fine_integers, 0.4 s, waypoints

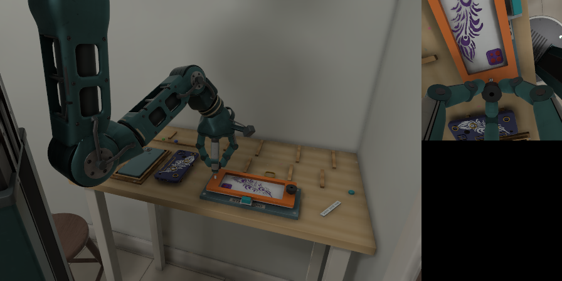R 332 80 81, 0 0 -100, -100 1 0, 22, tips 0 -19 152, 17 10 152, -16 9 152. Base. Camera 28 -495 483, 40 80 -46, 89 -45 0
33198,7967,8075,-22036,22329,-37,2157,0,-1913,15190,1661,959,15211,-1641,947,15194,0,0,0

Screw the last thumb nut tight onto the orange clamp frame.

33174,8216,8079,-22086,22383,43,673,0,-1039,14791,444,307,14565,-442,306,14557,4,0,-2
